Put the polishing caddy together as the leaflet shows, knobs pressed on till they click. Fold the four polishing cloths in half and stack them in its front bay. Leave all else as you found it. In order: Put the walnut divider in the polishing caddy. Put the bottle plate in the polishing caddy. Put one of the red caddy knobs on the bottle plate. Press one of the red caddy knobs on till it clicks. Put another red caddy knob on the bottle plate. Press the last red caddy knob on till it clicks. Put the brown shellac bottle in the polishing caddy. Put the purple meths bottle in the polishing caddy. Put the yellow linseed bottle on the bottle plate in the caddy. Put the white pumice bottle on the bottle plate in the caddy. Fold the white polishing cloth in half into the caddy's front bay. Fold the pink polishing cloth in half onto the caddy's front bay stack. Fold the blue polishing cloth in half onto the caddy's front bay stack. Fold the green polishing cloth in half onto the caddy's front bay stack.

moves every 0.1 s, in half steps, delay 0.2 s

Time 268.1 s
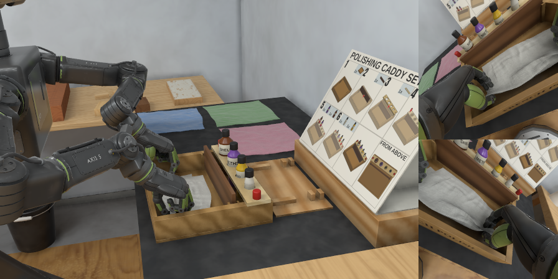C522 R471638477499600506597500525003t516541621i523559624m506558623r490540564l479539557e413576400 L460637525501600495402500479018t515470625i524436625m507437625r490460566l479461560e433585600

Rr500500497l500500498
Rt499496501r500501498l500501498
Rm500500501l500501499
Rt499498501r500501500l500500501 L496498502
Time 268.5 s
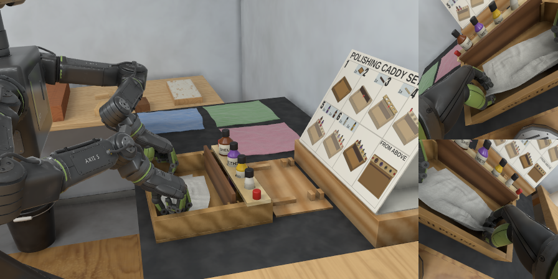C522 R470638477499600506597500525006t516538623i524560624m506558624r490540560l479540554e412576400 L459637525501600495402500478018t515470625i524436625m507437625r490460566l479461560e433585600

Rr500500502l500499502
Rt500498501i500501501m500501500l500500502 L498498501t500506500i500494500m500494500
R499496503t500496500i500503501m500504500r500500502l500500502
Rt500492501i500507501m500508501r500500502l500499503 L501496502
R501494502t500490500i500508500m500509500l500499504 L501494502
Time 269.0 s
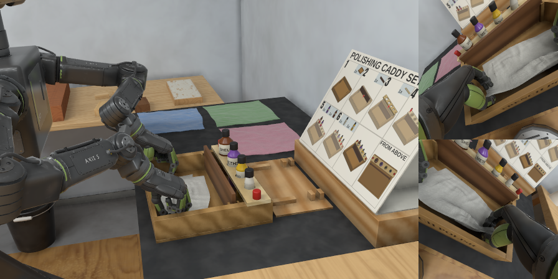C522 R470638477499600506597500525011t515534624i524561625m506560625r490541562l478540556e412576400 L459637525501600495402500478026t515473625i524432625m507432625r490460566l479461560e433585600

R501492502t500491500m500507500r500500502 L499492503
R499492503t500491500r500500502 L499490503
R496492502 L499490503
R494488502t500493501r500500502 L498488501
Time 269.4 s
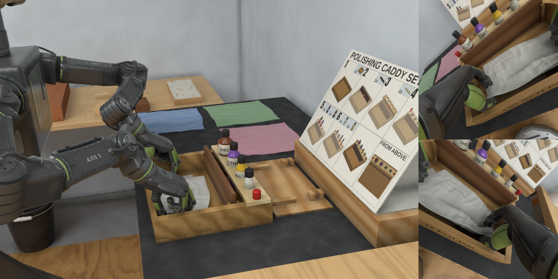C522 R471637477499600506597500525026t515527624i524569625m506569625r491541564l478539559e413576400 L460636526501600495402500479030t515475625i524431625m507431625r490460566l479461560e433585600

R494486502t500493501 L498486501
R494484501 L498484501
R494482501t500494500 L498482501
R494478501 L496478502
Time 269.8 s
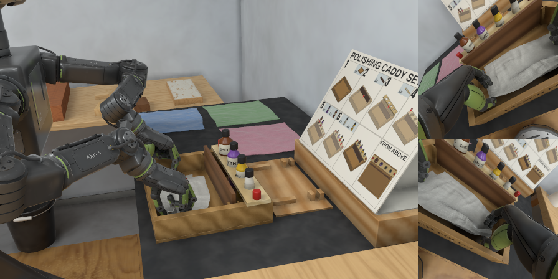C522 R471635477499600506597500525030t515524624i524569625m506569625r491541566l478539560e413575400 L460634526501600495402500479030t515476625i524431625m507431625r490460566l479461560e433583600

R494474501 L494476501
R494472501 L496472500
R494470502t500502500 L496470500
R494468502t500504500 L496468502e504478498
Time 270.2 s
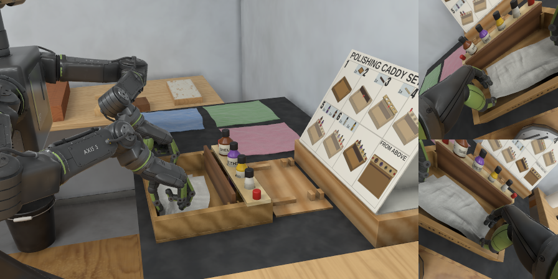C522 R470630477499600506597500525035t515519624i524569625m506569625r491541566l478539560e412574400 L460629525501600495402500479030t515476625i524431625m507431625r490460566l479461560e434581600

R496466502t500504500 L496466502e506462498
R496466502t500503500 L496466502e504464500
R496464502 L496466502
R496466502 L496468502
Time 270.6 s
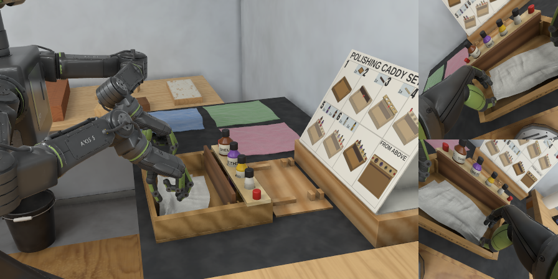C522 R470624477499600506597500525031t515523624i524569625m506569625r491541566l478539560e411573399 L459622525501600495402500479030t515476625i524431625m507431625r490460566l479461560e434574600

R498470501 L498470501
R498474501 L498474501e502476499
R498478501e502490499 L498478501e503472501
R497484503 L498484501e501476502
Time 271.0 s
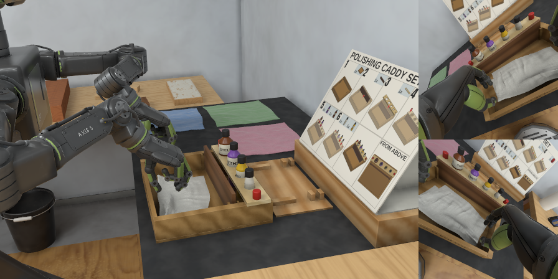C522 R470618477499600506597500525030t515524624i524569625m506569625r491541566l478539560e411572399 L459616525501600495402500479030t515476625i524431625m507431625r490460566l479461560e435570600

R499488503e502490499 L499488503e500478500
Re500502500 L499494503e501484502
R498496501 Le500494500
hold
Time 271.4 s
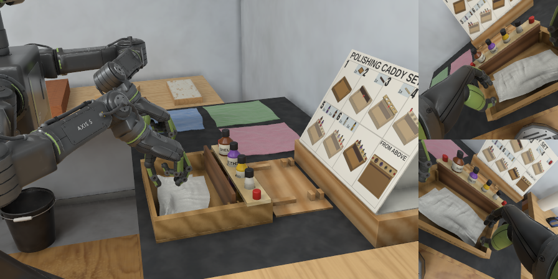C522 R470616477499600506597500525030t515524624i524569625m506569625r491541566l478539560e412570399 L459614525501600495402500479030t515476625i524431625m507431625r490460566l479461560e435565600

hold
L502502499t500507500i500494500m500494500
L506510499t500511500i500489500m500489500
L514520498500502500500
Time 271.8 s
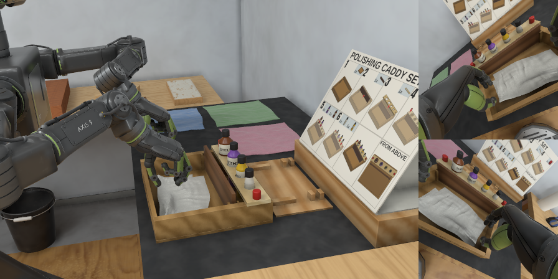C522 R470615477499600506597500525030t515524624i524569625m506569625r491541566l478539560e412570399 L460614525501600495402500479033t515477625i524429626m507429625r490460566l479461560e435565600

L521526498
L524532496500504500500
L526536495
L525540493500504500500
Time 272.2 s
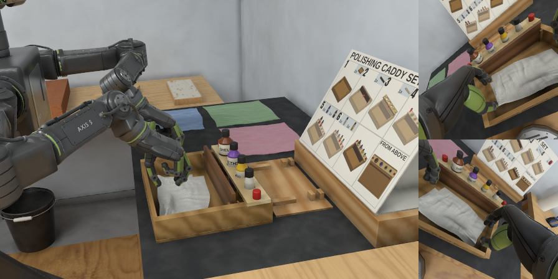C522 R470615477499600506597500525030t515524624i524569625m506569625r491541566l478539560e412570399 L464620524500600495402499480051t515486625i524420625m507420626r490460566l479461560e435568599

L522542495
L515540496501502497500
L510538498
L506534499500500500500
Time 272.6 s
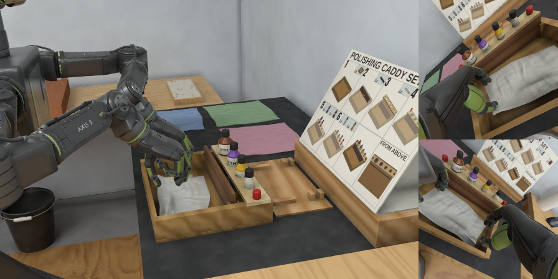C522 R470615477499600506597500525030t515524624i524569625m506569625r491541566l478539560e412570399 L469630523500600496402500482052t515486625i524420625m507420626r490460566l479461560e435573597

L503528501
L502518499
L500512500
hold
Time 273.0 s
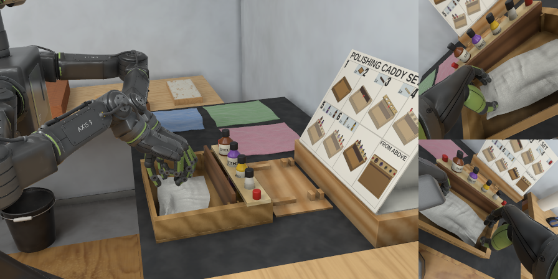C522 R470615477499600506597500525030t515524624i524569625m506569625r491541566l478539560e412570399 L471636522500600496402499482052t515486625i524420625m507420626r490460566l479461560e435576596

L498500501
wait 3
L496500502
L496502502
L499504503
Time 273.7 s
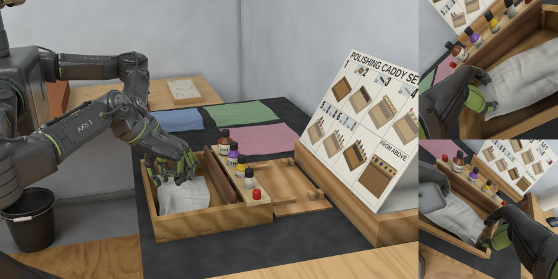C522 R470615477499600506597500525030t515524624i524569625m506569625r491541566l478539560e412570399 L471637522500600496402499482052t515486625i524420625m507420626r490460566l479461560e435577596

L499502503
L498500501
L498500501
L498500501
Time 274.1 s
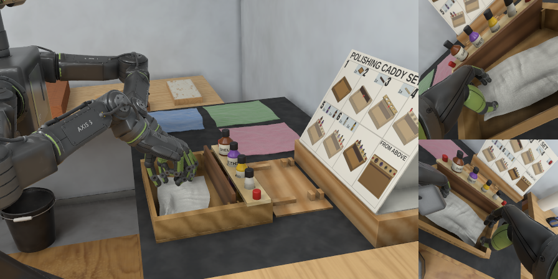C522 R470615477499600506597500525030t515524624i524569625m506569625r491541566l478539560e412570399 L471638522500600496402499482052t515486625i524420625m507420626r490460566l479461560e435577596

L498500501
hold
hold
hold
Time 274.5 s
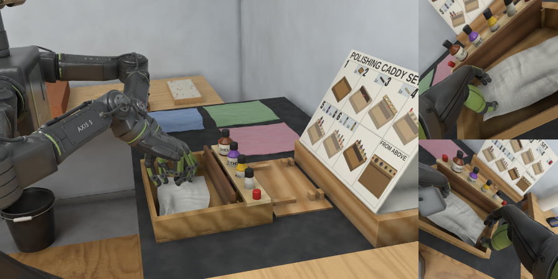C522 R470615477499600506597500525030t515524624i524569625m506569625r491541566l478539560e412570399 L471638522500600496402499482052t515486625i524420625m507420626r490460566l479461560e435577596

L496500502
L496502502499500498500
L497504503
L499502503
L498502501
hold
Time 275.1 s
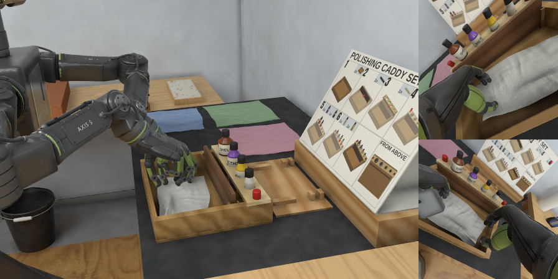C522 R470615477499600506597500525030t515524624i524569625m506569625r491541566l478539560e412570399 L471639522501600495402500482052t515486625i524420625m507420625r490460566l479461560e435578596

hold
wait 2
L494500502m499499500
L493500503500498500500
L490502502500496500500
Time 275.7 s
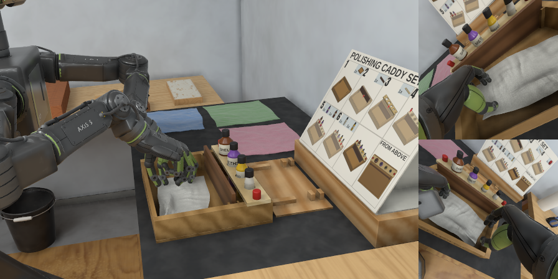C522 R470615477499600506597500525030t515524624i524569625m506569625r491541566l478539560e412570399 L471639522501600495402500482052t515486625i524420625m506420625r490460566l479461560e435578596

L488500503500496500500
L486500504501496502500
L486500504501494502500
L486500502500494500500t500501500m500501501
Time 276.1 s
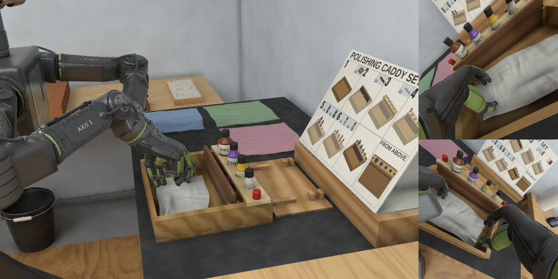C522 R470615477499600506597500525030t515524624i524569625m506569625r491541566l478539560e412570399 L469639523501600496402500480052t515486624i524420625m506419625r490460566l479461560e435578596

L486502502500494500500
L486502502m501501501
L486502502498496501500
L488500503498496501500
